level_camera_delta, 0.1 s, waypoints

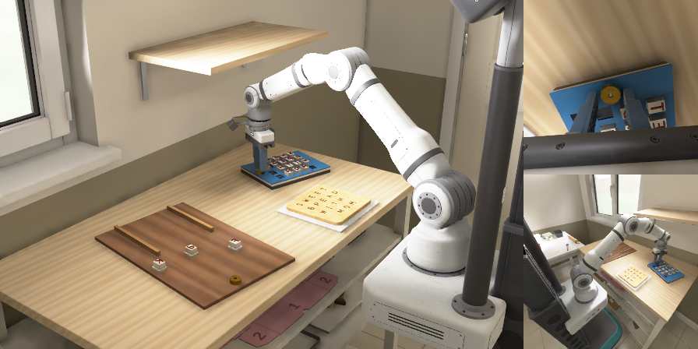R -6 785 1875, 2 100 1, -44 0 90, 32. Base. Camera 834, 0 40 92, 100 0 0

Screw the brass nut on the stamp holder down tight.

R500502500499424500500
